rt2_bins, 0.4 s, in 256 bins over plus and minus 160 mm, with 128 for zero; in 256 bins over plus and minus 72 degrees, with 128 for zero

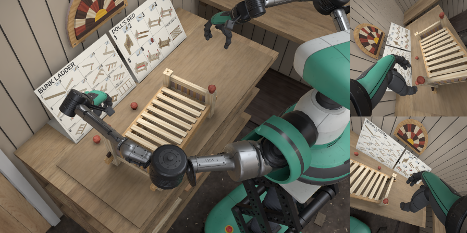R 446 11 472, 0 1 -100, 99 15 0, 61, tips 15 9 124, 24 85 125, 6 85 125, -10 40 66, -22 39 60. L 517 475 355, 1 0 -100, -57 82 0, 61, tips 15 -8 124, 24 -84 125, 7 -84 125, -10 -40 66, -22 -39 59. Base. Camera -172 722 1320, 44 -37 -82, -64 -77 0

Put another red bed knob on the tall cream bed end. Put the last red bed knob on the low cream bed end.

0 128 128 128 128 128 128 92 128 128 128 128 128 128 128 128 128 128 128 128 128 128 128 128 128 128 128 128 128 92 128 128 128 128 128 128 128 128 128 128 128 128 128 128 128 127 132 128
